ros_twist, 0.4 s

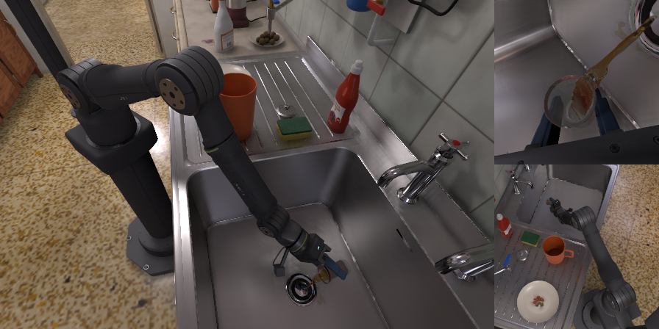R 820 77 101, 89 9 -45, -46 10 -88, 39. Camera 749 -236 802, -38 52 -77, 80 60 1

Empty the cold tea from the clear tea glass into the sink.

twist: {linear: {x: 0.001, y: -0.002, z: 0.004}, angular: {x: 0.79, y: -0.05, z: -0.37}}
gripper: {position: 0.000}
